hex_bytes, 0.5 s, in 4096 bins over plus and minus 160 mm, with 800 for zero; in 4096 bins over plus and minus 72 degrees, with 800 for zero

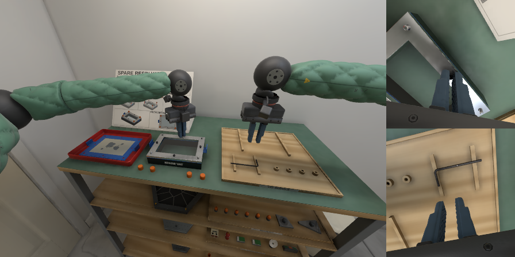R 209 277 394, 0 100 -1, -99 0 15, 16. L -48 323 496, 0 100 0, 87 0 50, 6. Base. Camera 379, 0 51 86, 100 0 0

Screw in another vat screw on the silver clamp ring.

800800800800800800DAF8017F9804801804E7BFFF800800800
